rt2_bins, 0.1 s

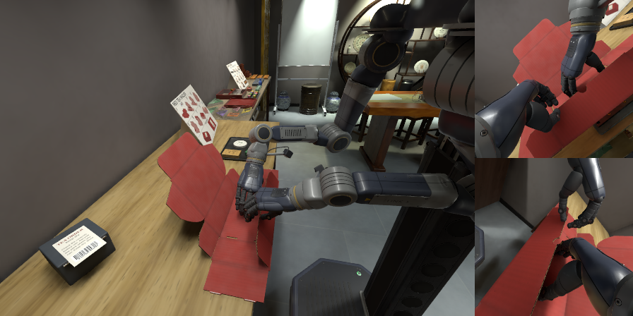R 428 27 816, 12 1 -99, -1 100 1, 91, tips 15 -7 124, 20 100 125, 4 99 125, -13 100 122, -27 99 105. L 386 133 867, 31 -5 -95, -94 16 -31, 11, tips 18 -41 119, 21 -64 123, 4 -70 124, -12 -73 122, -28 -76 109. Base. Camera 334 584 1317, 21 -84 -49, -97 -22 -4

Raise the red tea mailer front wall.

0 128 128 128 128 128 128 52 128 128 128 128 129 128 128 128 128 128 128 128 128 128 128 131 129 126 129 129 135 123 128 133 128 128 129 128 128 128 128 128 128 128 128 128 128 128 128 128
